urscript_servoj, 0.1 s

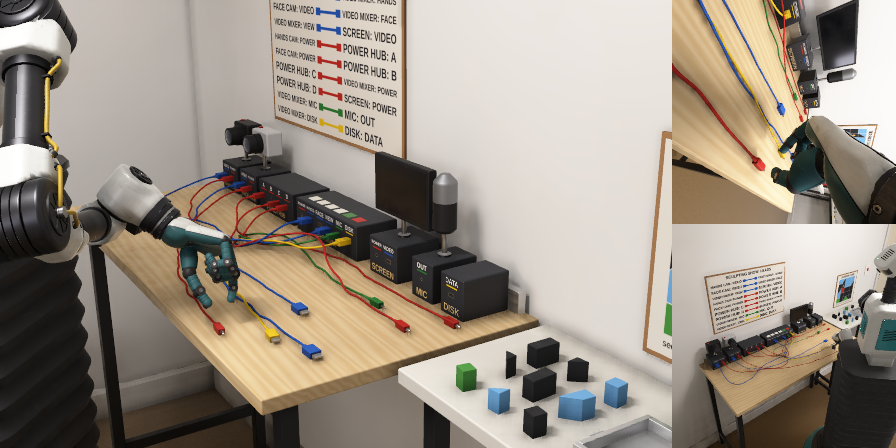R joints -52 18 131 -38 -88 56, 76 -415 55, -42 -38 -82, 65 -76 2, 13, tips 15 27 125, 15 67 126, 6 43 74, -10 40 66, -22 39 59. Torso joints 415. Base. Camera -1139 -951 600, 92 25 -31, 26 -97 -3
servoj([-0.9103, 0.3187, 2.2889, -0.6610, -1.5370, 0.9861])
rq_move(221)
set_thumb([0.015, 0.027, 0.125])
set_index([0.015, 0.067, 0.126])
set_middle([0.006, 0.043, 0.074])
set_ring([-0.010, 0.040, 0.066])
set_little([-0.022, 0.039, 0.059])
set_torso([0.415])
set_base([0.000, 0.000, 0.0000])

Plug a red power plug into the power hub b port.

servoj([-0.9033, 0.3158, 2.2833, -0.6615, -1.5354, 0.9822])
rq_move(222)
set_thumb([0.016, 0.027, 0.125])
set_index([0.015, 0.066, 0.126])
set_little([-0.022, 0.040, 0.060])
set_base([0.000, 0.000, 0.0001])
